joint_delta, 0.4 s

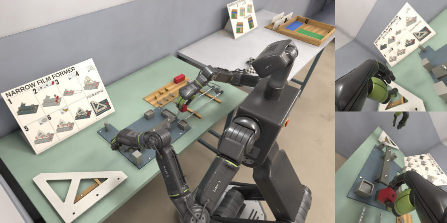R joints 56 32 -54 123 60 -71 1, 415 3 115, 23 10 -97, 30 94 17, 24, tips 14 28 124, 23 67 125, 6 67 125, -10 42 56, -22 42 51. L joints -5 57 37 130 51 -81 14, 415 451 190, 33 18 -93, -94 -3 -34, 18, tips 15 -30 124, 21 -63 125, 4 -63 126, -12 -64 122, -28 -66 110. Torso joints 365. Base. Camera -91 891 980, 42 -62 -67, -80 -59 5

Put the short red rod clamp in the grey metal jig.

R484461461506516523438485t501515496i499492498m500492497r500500500l500500500 L501501499501500499502499t500500500i500500500m500499499r500500500l500500500 B500500500
